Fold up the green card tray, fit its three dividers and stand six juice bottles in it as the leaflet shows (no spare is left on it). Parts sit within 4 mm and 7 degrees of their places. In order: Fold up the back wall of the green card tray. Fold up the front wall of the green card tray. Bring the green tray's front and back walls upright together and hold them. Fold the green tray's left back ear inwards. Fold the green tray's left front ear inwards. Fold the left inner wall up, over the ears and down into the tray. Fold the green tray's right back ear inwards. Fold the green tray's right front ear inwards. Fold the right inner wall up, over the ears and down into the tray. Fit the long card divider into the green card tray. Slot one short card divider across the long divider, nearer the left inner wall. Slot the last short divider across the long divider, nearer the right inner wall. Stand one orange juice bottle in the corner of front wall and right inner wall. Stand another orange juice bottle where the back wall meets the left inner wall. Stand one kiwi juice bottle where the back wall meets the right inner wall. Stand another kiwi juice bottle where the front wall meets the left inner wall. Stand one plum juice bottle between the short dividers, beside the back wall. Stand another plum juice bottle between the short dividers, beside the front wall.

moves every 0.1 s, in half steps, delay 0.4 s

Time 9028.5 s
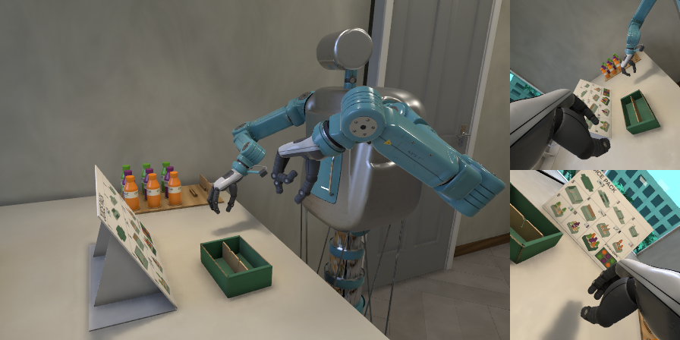C516 R475617541493600499412493454025t515527624i521567626m504567626e492568626 L521560419484598512577520439017t515476624i515430625m506457574e604552412

R475498613
R474498614498502499500
R472498614498504499500
R474498614
R474498610500502500500
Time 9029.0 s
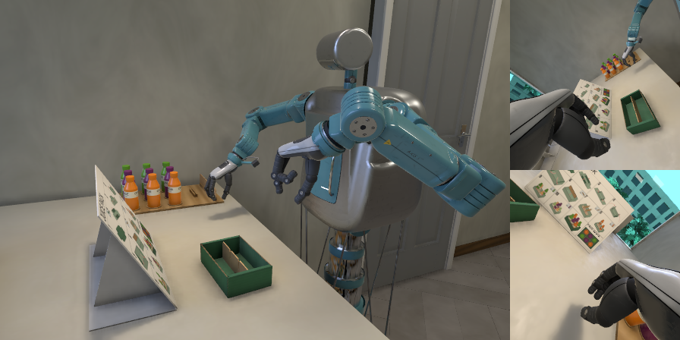C516 R469617570493600498411492456025t515527624i521567626m504567626e506553653 L521560419484598513576520439017t515476624i515430625m506457574e604552412

R477500600499502502500
R479502586
R486508563500502500500
R493514537
R496510516
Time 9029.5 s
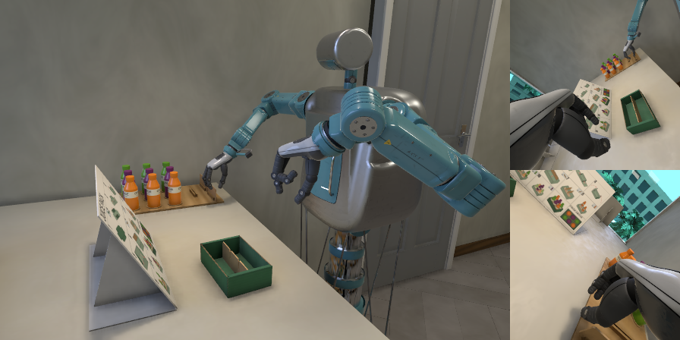C516 R462616600493600497410492457025t515527624i521567626m504567626e523537667 L521560419484598512577520439017t515476624i515430625m506457574e604552412

R498504504
hold
hold
hold
hold
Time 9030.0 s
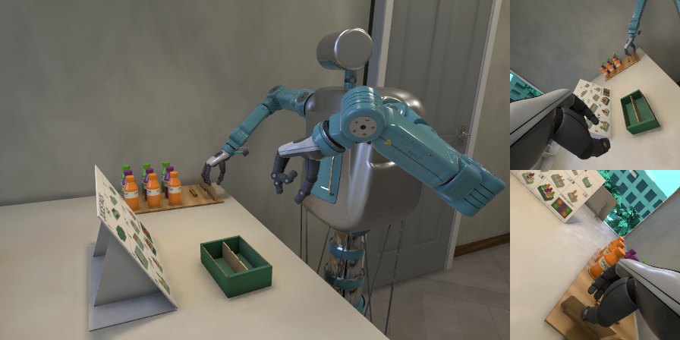C516 R459618614493600497409492459025t515527624i521567626m504567626e527532669 L521560419484598512577520439017t515476624i515430625m506457574e604552412

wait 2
R499518497t500506500i500493500m500494500
R497536496
R498544499t500506500i500492500m500494500
R500540500t500505500i500492499m500494499
R502524501t500505500i500492499m500494499
Rt500505500i500493500m500494500
